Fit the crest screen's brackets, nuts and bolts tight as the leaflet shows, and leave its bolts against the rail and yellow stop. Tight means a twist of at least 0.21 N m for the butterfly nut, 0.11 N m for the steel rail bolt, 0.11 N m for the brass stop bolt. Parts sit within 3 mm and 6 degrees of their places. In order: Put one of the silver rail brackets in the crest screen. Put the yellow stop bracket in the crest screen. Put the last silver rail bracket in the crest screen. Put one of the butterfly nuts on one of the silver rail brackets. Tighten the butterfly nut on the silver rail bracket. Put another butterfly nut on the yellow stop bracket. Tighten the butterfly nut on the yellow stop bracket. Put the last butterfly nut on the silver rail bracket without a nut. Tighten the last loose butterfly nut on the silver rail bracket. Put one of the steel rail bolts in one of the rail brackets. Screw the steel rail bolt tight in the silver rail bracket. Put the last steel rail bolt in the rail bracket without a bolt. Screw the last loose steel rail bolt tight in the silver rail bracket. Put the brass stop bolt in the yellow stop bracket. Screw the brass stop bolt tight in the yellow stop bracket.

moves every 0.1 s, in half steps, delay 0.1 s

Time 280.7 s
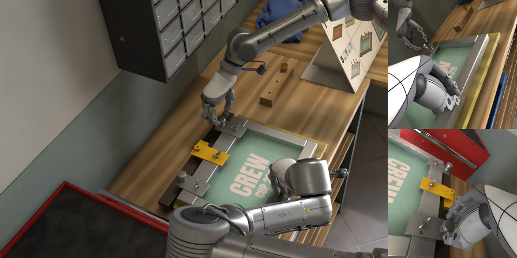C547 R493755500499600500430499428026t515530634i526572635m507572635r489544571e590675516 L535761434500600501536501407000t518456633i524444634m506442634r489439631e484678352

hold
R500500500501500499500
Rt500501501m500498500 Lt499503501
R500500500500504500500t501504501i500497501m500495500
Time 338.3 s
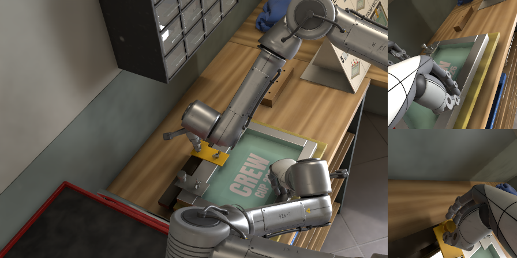C547 R474755477501600501467499594025t515530634i526571636m506571635r489545563e553653480 L535761434500600501536501407000t518456633i524443634m506441634r489439631e484678352

R501500501496402502500r500499506e571526598
R500500503496402502500r500500504
R500500506496400502500e557516562
R500500503496400502500
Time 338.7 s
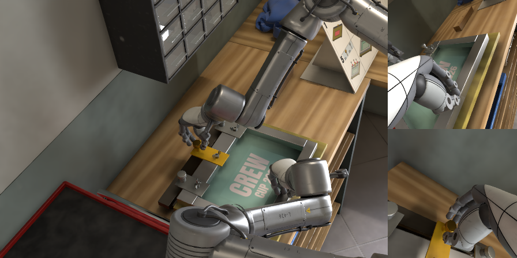C547 R475755476502600501412501547026t515530634i525572636m507572635r489543570e566656496 L535761434500600501536501407000t518456633i524443634m506441634r489439631e484678352

R500500503496402502500r500500501e516482506
R497500503496402502500
R495496503497406503500e456464442
R492492503497416503500e463506467
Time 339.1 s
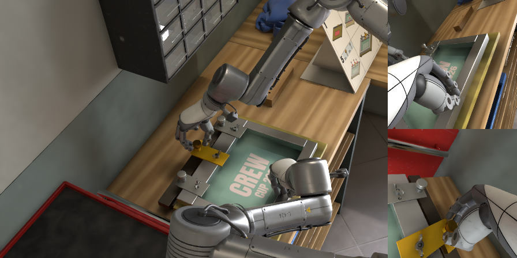C547 R475756476501600501403501475026t515530634i525572636m507572635r489543571e565649491 L535761434499600501536501407000t518456633i524443634m506441634r489439631e484678352

R499496504497426500500e476538494
R503502508499456499500t500502500
R500500506499484499500
hold
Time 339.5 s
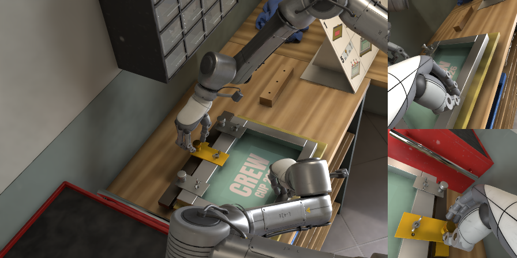C547 R475755477500600500423500436027t515529634i525572636m507572635r489543571e562653491 L535761434500600501536501407000t518456633i524443634m506441634r489439631e484678352

hold
R499500501500504500500t500501500i500498500m500498500
R500500500500508500500t501504500i500494500m500495500
R499498499500516500500e506504508
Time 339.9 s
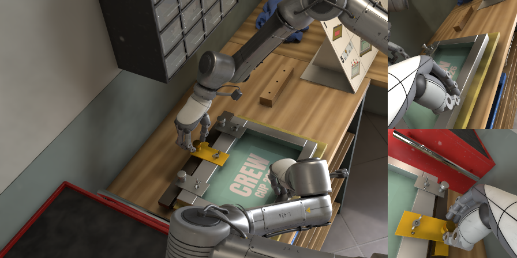C547 R475755477501600500423501437026t515530634i525572636m507572635r489543571e562653491 L535761434500600501536501407000t518456633i524443634m506441634r489439631e484678352

R499500499500528500500t501504500m500496500
R499500499501558501500t500503499i500499499m500500499
R499500499501586501500t501509497i499497498m500498498r500500498
R500498497501598501500t501515496i499494498m499495498r500500497
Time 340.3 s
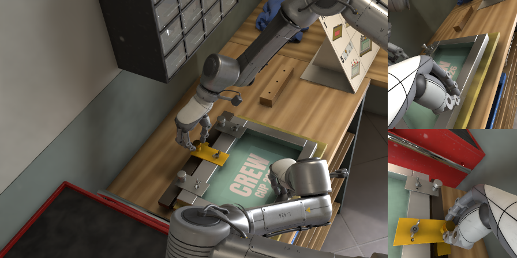C547 R474755477501600500409501458020t515531635i526567636m507567635r489543571e565652493 L535761434500600501536501407000t518456633i524443634m506441634r489439631e484678352

R500498497501602501500t501516495i499494498m499495498r500500497e505512510
R500498497501602501500t501515496r500500497e498540517
R500500497501602499500t501516496r500500497e477542498
R500498497501602499500t501516496i499493498m500496499r500500497
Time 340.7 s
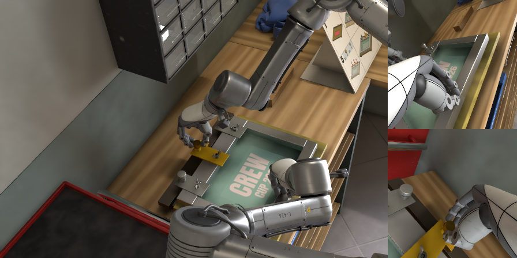C547 R475755477500600499408500539017t516532634i525566635m506565634r489544568e566656496 L535761434500600501536501407000t518456633i524443634m506441634r489439631e484678352

R498498496504602498500t501516495r500500497e439508440
R498498496504602498500t501515496r500501497
R498500496503602500500t501515495r500501497e432516423
R499500499501602499500t501515496r500501497
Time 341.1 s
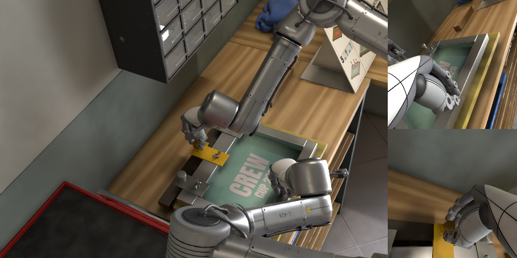C547 R475755477500600499460501592017t516533634i526566635m506565634r489544564e554658483 L535761434500600501536501407000t518456633i524443634m506441634r489439631e484678352

R497498497503600497500t501515495
R497500497503602497500t501515496r500501498e443552425
R499500499501596499500t500515496
R500500497501560499500t500515496r500502499
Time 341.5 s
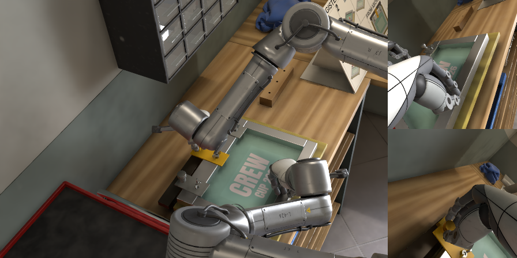C547 R475755477500600499525501597017t516533634i526566635m506565634r489545561e545664472 L535761434499600501536501407000t518456633i524443634m506441634r489439631e484678352

R500500497t500515496m500495498
Rt500514496m500494497
Rt500513496m500493497
Rt500516495i498490497m500491496
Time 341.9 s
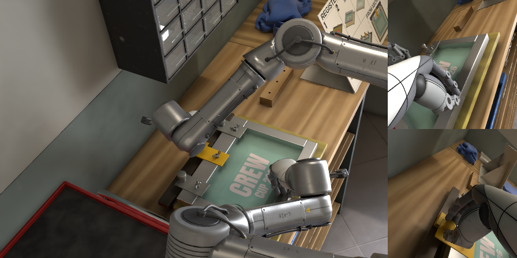C547 R475755477501600500549500587016t516534634i526566635m506567635r489547560e542668467 L535761434500600501536501407000t518456633i524443634m506441634r489439631e484678352

R500500500500504500500t501526490i497485495m500487494
R500500500500506500500t502528489i497485494m500486494
R500500500500512500500t502529489i497484494m499485494
R500500500500518500500t502528489
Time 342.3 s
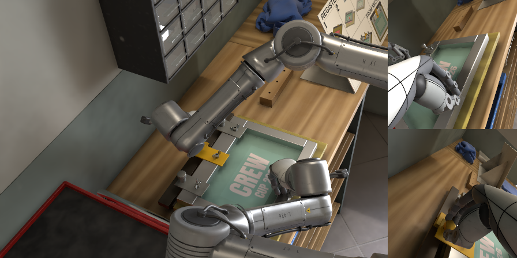C547 R475755477501600500553500585015t516534634i526565635m507566635r489547560e541669467 L535761434500600501536501407000t518456633i524443634m506441634r489439631e484678352

R500500500500530500500t502529488
R501500499500540500500t501528488m500486493
R501500499500544500500t501528489
R500500500500546500500t501526490
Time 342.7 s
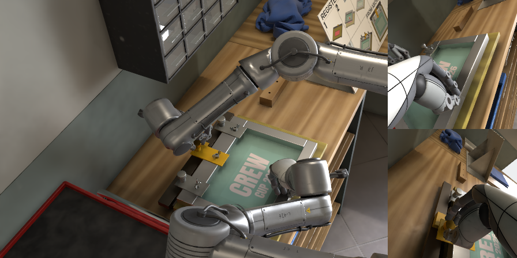C547 R475755477501600500573500568015t516534634i526565635m507566635r489547560e539675462 L535761434500600501536501407000t518456633i524443634m506441634r489439631e484678352

R500500500500548500500t501526490i497485495m499486494
R500500500501544501500t501526490
R501500499501528501500t501525491i497486495m499486494
Rt501524491
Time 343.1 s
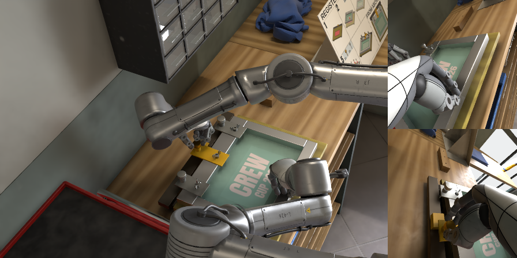C547 R474755477500600500590500544015t516535634i527564635m507567635r489547560e536684455 L535761434500600501536501407000t518456633i524443634m506441634r489439631e484678352

Rt500523492i497488495
Rt500522493i497489496m499486494
R503500497500500500500t500516495i497492497m499490496
R503500497500498500500t500506498i499497499m500496498
R503500497500492500500t500500499i500501500m501500500
R503500497500484500500t500499500m500501500e505484507
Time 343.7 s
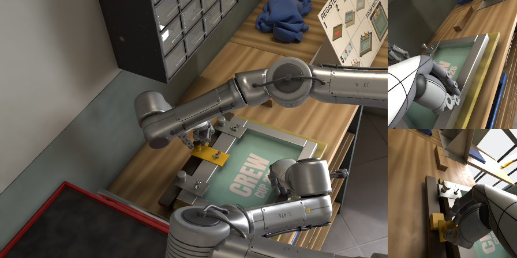C547 R474755477501600500589499545017t516534634i527565635m507568635r489547560e536684455 L535761434500600501536501407000t518456633i524443634m506441634r489439631e484678352

R503500497499474501500
R501500499499446501500t500499500i500500499
R501498501500420500500t500497500i500502500m500502500
R501498501500410500500t499494500i499507500m500506500r500499503e531432552
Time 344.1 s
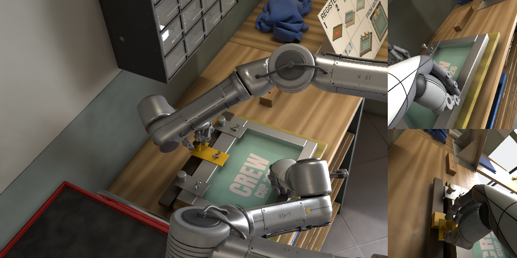C547 R474756477500600500571500570020t516532634i527568635m507570636r489547560e540673464 L535761434500600501536501407000t518456633i524443634m506441634r489439631e484678352

R503498500499408501500t499491500i499511500m500511499r500497506
R503500500499408501500t499492500i499510500m500509500r500497507
R503500500499414501500m500505500r500498507e540458552
R503498500499446501500r500499505
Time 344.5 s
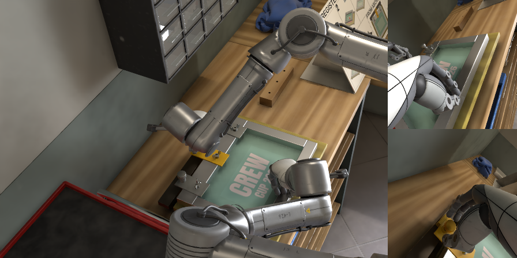C547 R475756477501600500510500599040t514523634i526578635m507580635r489544566e548660475 L535761434500600501536501407000t518456633i524443634m506441634r489439631e484678352

R501498501
R499500501500498500500r500500502
hold
hold
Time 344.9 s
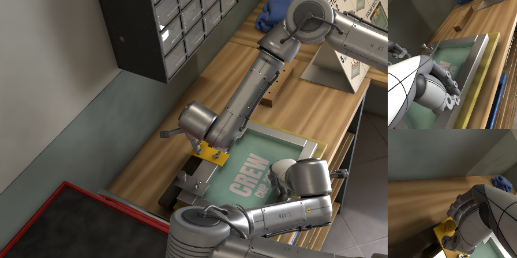C547 R475755477501600500494500600042t514522634i526579635m507580635r489543571e549659476 L535761434500600501536501407000t518456633i524443634m506441634r489439631e484678352

hold
hold
R501500501
R502500504
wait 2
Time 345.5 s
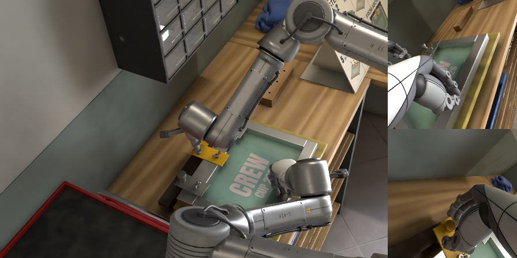C547 R475755477500600500494500600042t514522634i526579635m507580635r489543571e549659477 L535761434500600501536501407000t518456633i524443634m506441634r489439631e484678352

hold
Rt500503500i499497500m500496500
R500498497t501506500i499493500m500493500
Rt501509500i500490500m500490500
Rt502510501i500489500m500489500
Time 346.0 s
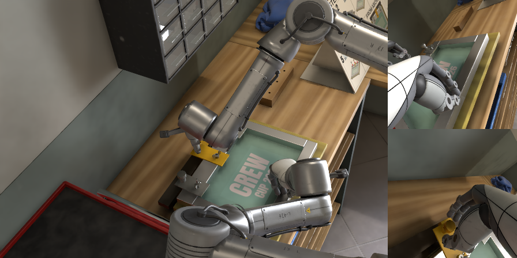C547 R475755477500600500494500600030t515527634i525573635m507574635r489543571e549659476 L535761434500600501536501407000t518456633i524443634m506441634r489439631e484678352

Rt501509501i500495500m500495500
Rt500503500i500495500m500495500
Rt500505498i500497499m500496498
Rt502518494i499490497m499489496r500500498
Rt503531487i497485494m499485492r500500497
Rt504534485i497483494m499483492r500500497
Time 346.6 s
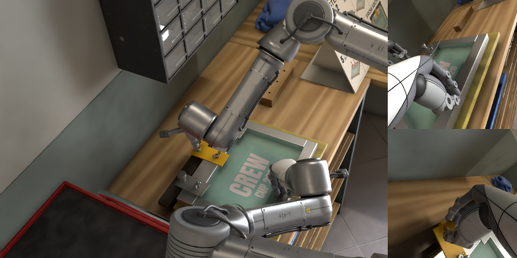C547 R475755477500600500494500600017t516534634i526566635m507567635r489543570e549659476 L535761434500600501536501407000t518456633i524443634m506441634r489439631e484678352

Rt504534485i497483494m499482492r500500497
Rt504534485i497482493r500500497
R501500501500502500500t503533485m499483492r500500497
R501500501500504500500t503531487i497484494m500484493r500500497
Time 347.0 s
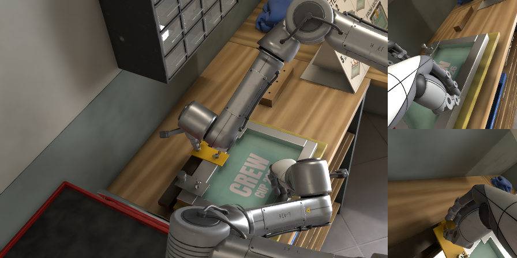C547 R475755477500600500494500600015t516535634i526566635m506566635r489543566e549659476 L535761434500600501536501407000t518456633i524443634m506441634r489439631e484678352

R500500500500508500500t502528489i497486495m500486494r500501497
R500500500499516501500t502526490i497487495m500487494r500501497
R500500500499524501500t502523491i497488496m499488495r500501497
R500500500500532500500t501521492i498489496m499489495r500501498
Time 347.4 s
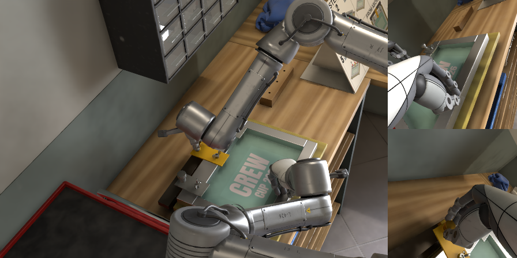C547 R475755477500600500501500600015t516535634i526565635m507567635r489544563e548660475 L535761434500600501536501407000t518456633i524443634m506441634r489439631e484678352

R500500500500536500500t501520493i498490497
R503500500499538499500t501521493i498491497r500502499
R504500498500530497500t502524491i498490496m499487494
Rt502524491m499486494
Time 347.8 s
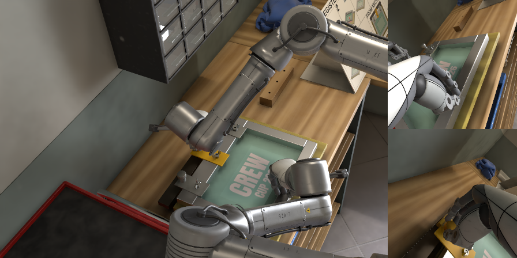C547 R474755477500600500529500596016t516534634i526564635m507568636r489546561e544664471 L535761434500600501536501407000t518456633i524443634m506441634r489439631e484678352

R504500498500504500500t502525491i497489496
Rt502528489i496487495m499484493
Rt503530488i496486495
Rt502530488 L500518497
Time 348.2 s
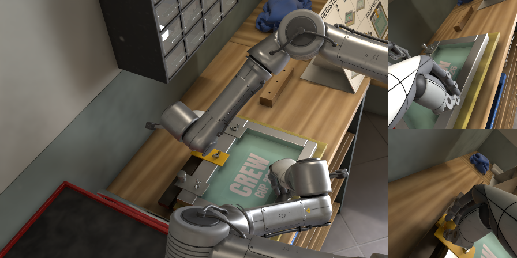C547 R474755477500600500532500595015t516535634i526565635m506567635r489547560e544665471 L535761434500600501536501407000t518456633i524443634m506441634r489439631e484678352

Rt502529488 L500512497
Rt502528489i497486495 L500504497
Rt502527489i497487495m500485493 L500492497
Rt502526490 L500478497i500497501
R504500498t501525490i497488496m500486494 L501468499t500502500
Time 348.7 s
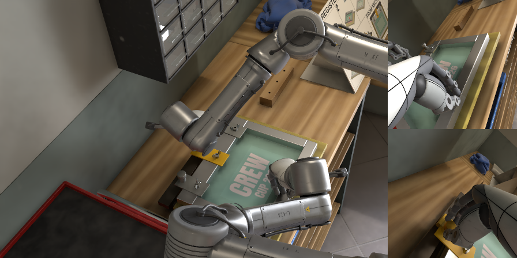C547 R474755477500600500532500595015t516535634i526565635m506567635r489547560e544664471 L534759433500600500537500407002t517458634i525441635m506440635r489439631e484676352

Rt501525491 L503466500m500499500
Rt501524491i498489496 L503468500t500501500
Rt501524491m500487494 L501472499e503470494
Rt501523491 L501480499
